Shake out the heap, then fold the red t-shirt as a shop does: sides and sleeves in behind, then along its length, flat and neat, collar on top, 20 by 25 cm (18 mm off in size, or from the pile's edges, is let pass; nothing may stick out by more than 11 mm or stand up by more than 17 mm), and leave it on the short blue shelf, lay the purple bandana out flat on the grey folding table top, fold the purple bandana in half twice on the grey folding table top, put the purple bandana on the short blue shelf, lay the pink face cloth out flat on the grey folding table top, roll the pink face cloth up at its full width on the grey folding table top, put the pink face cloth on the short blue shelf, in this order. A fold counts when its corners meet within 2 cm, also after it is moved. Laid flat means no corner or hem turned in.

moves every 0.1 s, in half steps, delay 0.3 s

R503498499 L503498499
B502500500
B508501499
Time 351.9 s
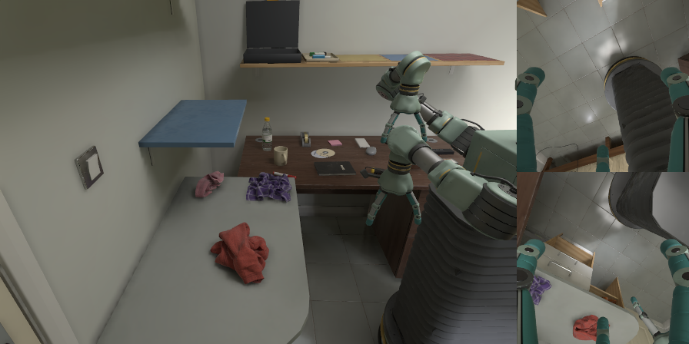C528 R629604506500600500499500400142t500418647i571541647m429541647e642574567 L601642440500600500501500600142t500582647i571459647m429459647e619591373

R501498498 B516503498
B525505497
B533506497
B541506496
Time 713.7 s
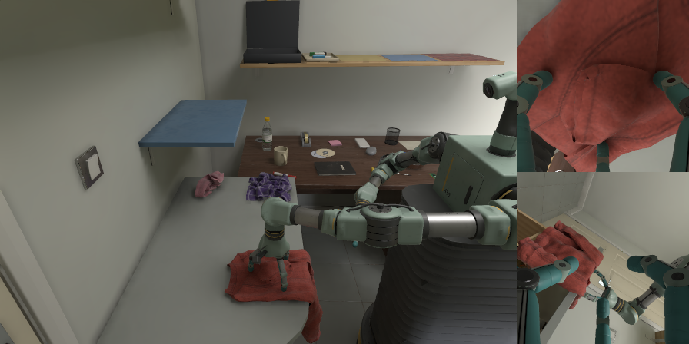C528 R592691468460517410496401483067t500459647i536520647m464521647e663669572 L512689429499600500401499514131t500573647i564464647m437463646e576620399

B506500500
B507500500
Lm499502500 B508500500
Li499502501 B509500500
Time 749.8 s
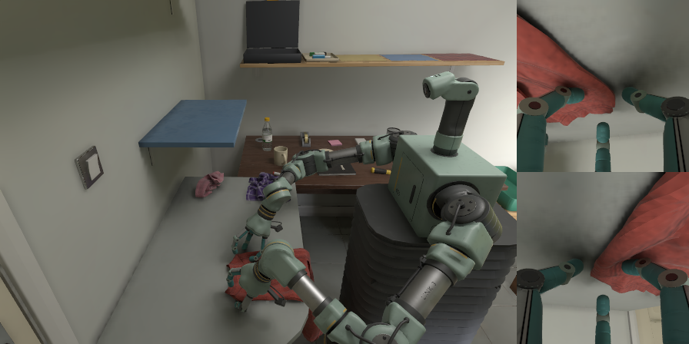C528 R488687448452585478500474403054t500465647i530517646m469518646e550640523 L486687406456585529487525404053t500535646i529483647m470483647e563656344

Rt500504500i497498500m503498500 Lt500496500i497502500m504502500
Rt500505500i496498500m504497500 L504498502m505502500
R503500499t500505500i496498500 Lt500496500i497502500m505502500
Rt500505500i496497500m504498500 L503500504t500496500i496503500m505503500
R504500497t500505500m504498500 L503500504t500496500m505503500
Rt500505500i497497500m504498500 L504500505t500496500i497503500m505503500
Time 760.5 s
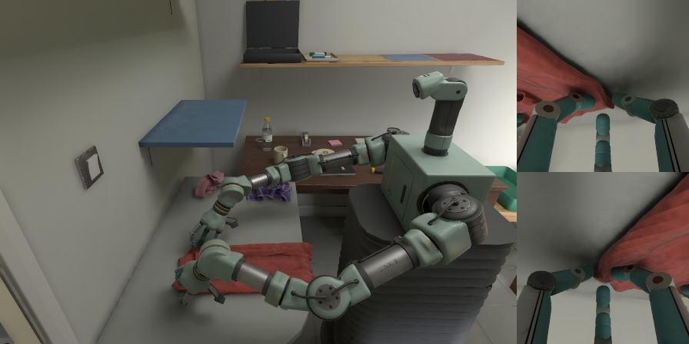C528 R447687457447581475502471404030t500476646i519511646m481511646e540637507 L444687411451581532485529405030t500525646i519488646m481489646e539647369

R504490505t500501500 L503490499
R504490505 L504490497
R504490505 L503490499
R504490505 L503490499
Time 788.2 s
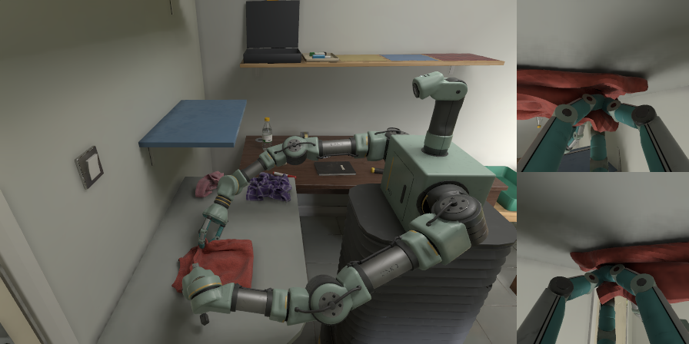C528 R450684455459560431565467432001t500494646i509498645m496510647e538621514 L450684417468560574426533441001t500506647i508500648m494488647e540650370

R504494502t500483501i513513502m483502500 Lt500517501i514488500m485499500
Rt500489501i509512502m486504501 Lt500511501i512489502m487498501
Rt500496501i503506501m495502501 Lt500504501i505496501m496499501
Ri500502501m500501501 Li500499500m500499500
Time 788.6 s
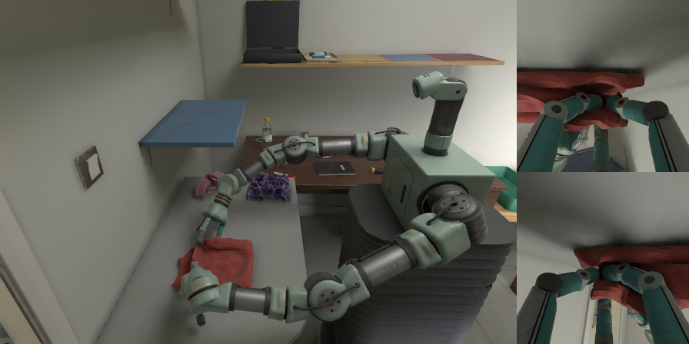C528 R450683456459560432569472433010t500486645i512502644m490508645e538621515 L450683416469560574422529444010t500514646i511497645m489491646e539648371

Rt500501500 Lt500497499i497502499m504501499
Rt500501500 Lt500493497i492505497m509504496
Lt500494498
Lt500498499i496502499m504502499
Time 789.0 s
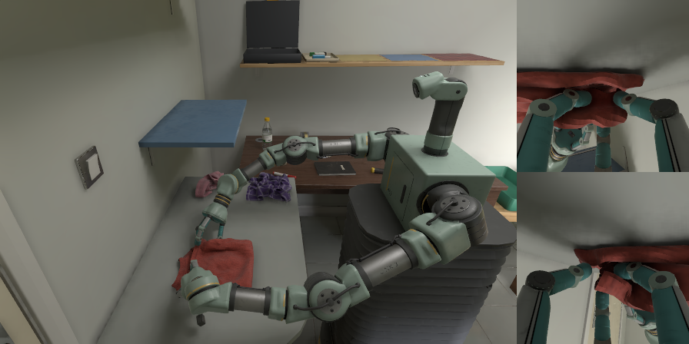C528 R450683456459560432569472433032t500476647i521512647m479511647e538621514 L450683416469560574422529444032t500523647i521488646m479489647e539648371

Lt500501501i500500501m499500501
Li502499501m498499502
Li502499501m498499501
hold
Li501499501m499499501
R506496501 Li501499501m499499501
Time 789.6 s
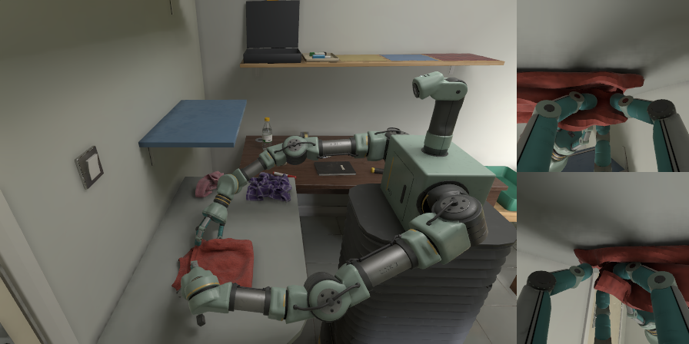C528 R450683456459560432569472433030t500477647i520512647m480511647e538621514 L450683416469560574422529444021t500519646i516491645m485491645e539648371

L508496502t500501501
hold
R506496501
Lt500499500
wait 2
R502496508 L502494496499498502500
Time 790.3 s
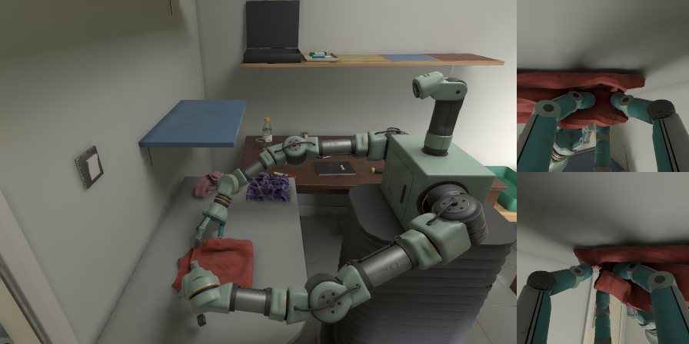C528 R450683456459560432569472433030t500477647i520512647m480511647e538621514 L450683416469560574422529444023t500520647i517490646m483490646e540648370

R500494516500502500500 L500494488498496504500
R499492527502504501500 L496492477498492504500
R499492536502506501500 L497490469498490504500
R500490541502508501500 L500488463498488504500
R501490544 L501488460497488505500
R504488543501506503500 L501490460498488504500
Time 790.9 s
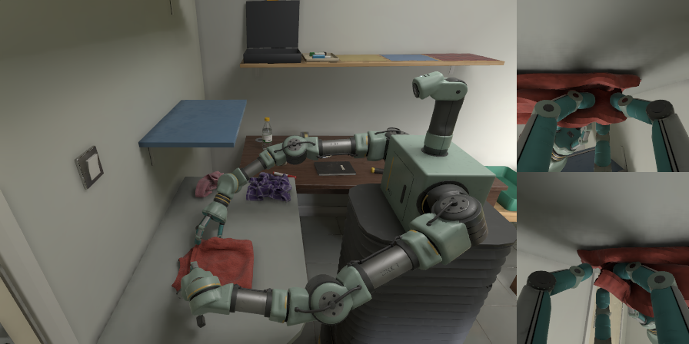C528 R449683458458560432569472433030t500477647i520512647m480511647e538621515 L449683414467560573423527443023t500519647i517490646m483490646e540649369

R506488544501504503500 L501488460498490504500t500504500i503499500m497498500
R508486543501506503500 L503486461498492504500
R509482542 L507484463496492503500
R514478537499506502500 L510478465
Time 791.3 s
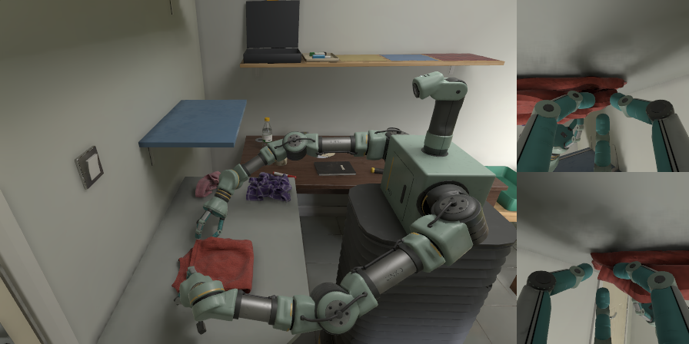C528 R449682463456560434566473430030t500477647i520512647m480511647e539619520 L449682408462560570426525438023t500519647i517490646m483490646e543650364

R517474532 L513474468499494502500
R519474524498504504500 L513472475
R516476516 L513476484
R513486509499502502500 L509484491500498500500
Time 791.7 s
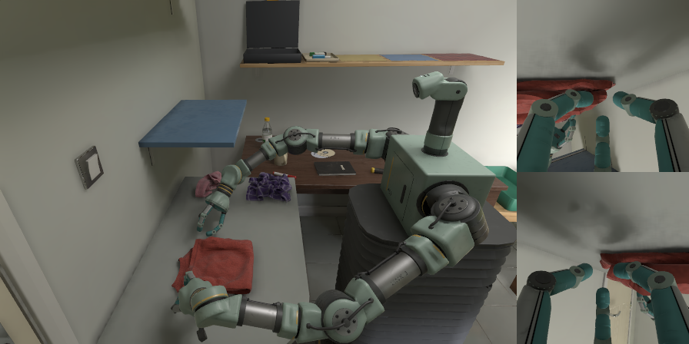C528 R449679471452560436564474428030t500477647i520512647m480511647e540615527 L449679401457561567429523433029t500523647i520489646m480488646e545651360

hold
hold
hold
hold
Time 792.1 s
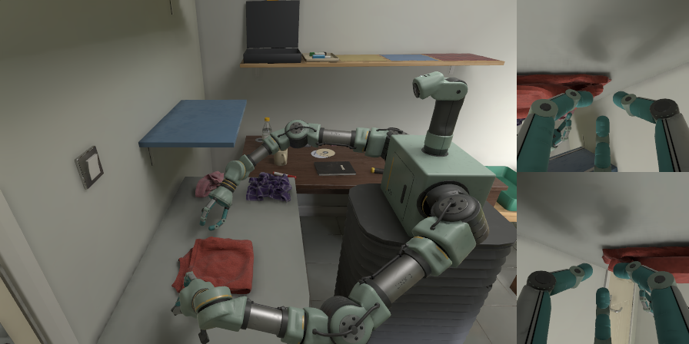C528 R451676474450559436563474427030t500477647i520512647m480511647e542611533 L450676397455560566430523432030t500523647i520489646m480488646e547651356

hold
hold
R502496501
hold
L502496501
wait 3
